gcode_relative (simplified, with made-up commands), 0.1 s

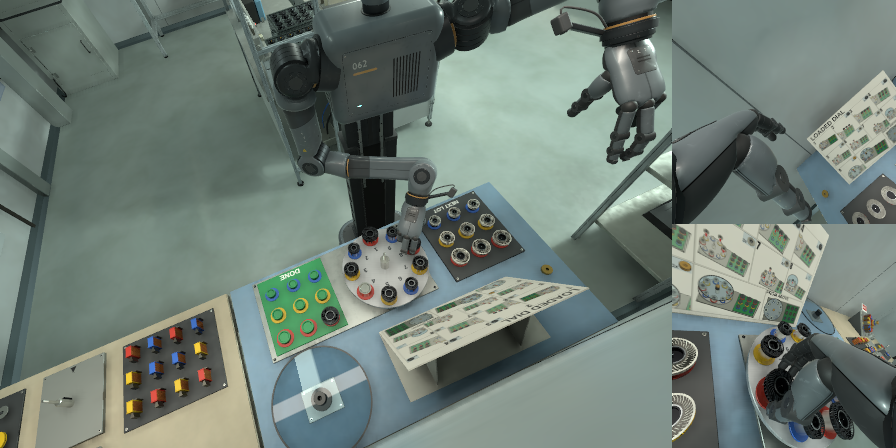R 380 -6 44, 0 0 -100, 78 -63 0, 48, tips 17 14 124, 26 78 125, 6 79 125, -13 40 65. L 501 252 491, 0 0 -100, -100 0 0, 96, tips 17 13 122, 29 -106 123, 6 -107 125, -13 -40 67. Base. Camera 829 -240 932, -55 2 -83, 24 96 -14

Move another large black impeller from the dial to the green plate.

T1 G91 G1 X-0.2 Y0.0 Z5.1 A0.0 B0.0 C0.0 S32.3
T1 M100 (thumb) 0.2 1.2 0.1
T1 M100 (index) -1.0 -1.9 0.1
T1 M100 (middle) 0.0 -2.0 0.0
T1 M100 (ring) 0.0 0.1 -1.7
